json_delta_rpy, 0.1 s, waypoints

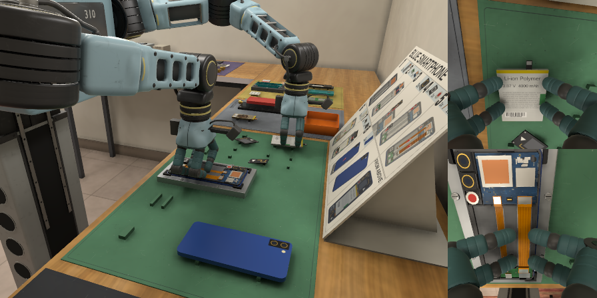R 384 -17 11, 0 0 -100, 1 -100 0, 12, tips 19 -14 109, 19 14 108, -19 14 108, -19 -14 109. L 544 246 9, 1 0 -100, 10 -100 0, 44, tips 19 30 115, 19 -30 115, -19 -30 115, -19 30 116. Base. Camera 619 -554 349, -28 86 -42, 95 32 2

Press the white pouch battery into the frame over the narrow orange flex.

{"right": {"position": {"x": 0.6, "y": -1.9, "z": 6.0}, "rotation": {"roll": 0.1, "pitch": 0.0, "yaw": 0.0}, "grip": 0.12, "thumb": {"thumb_x": 0.0, "thumb_y": 0.0, "thumb_z": 0.1}, "index": {"index_x": 0.0, "index_y": 1.8, "index_z": 1.3}, "middle": {"middle_x": 0.0, "middle_y": 3.3, "middle_z": 2.1}, "ring": {"ring_x": 0.0, "ring_y": -0.4, "ring_z": 0.3}}, "left": {"position": {"x": 0.0, "y": -0.2, "z": -3.8}, "rotation": {"roll": -0.1, "pitch": 0.4, "yaw": -0.2}, "grip": 0.26, "thumb": {"thumb_x": 0.0, "thumb_y": -2.8, "thumb_z": -1.4}, "index": {"index_x": 0.0, "index_y": 4.4, "index_z": -1.4}, "middle": {"middle_x": 0.0, "middle_y": 3.3, "middle_z": -0.7}, "ring": {"ring_x": 0.0, "ring_y": -3.6, "ring_z": -0.7}}, "base": {"forward": 0.6, "left": -0.2, "turn_left": 0.0}}
